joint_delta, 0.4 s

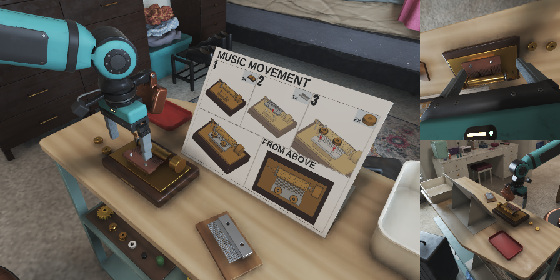R joints 11 3 107 1 70 -21, 656 -114 862, 0 1 -100, -18 98 1, 110. Camera 443 -643 1304, 52 59 -62, 75 -66 1

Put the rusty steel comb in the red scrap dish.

R519508493497498493500
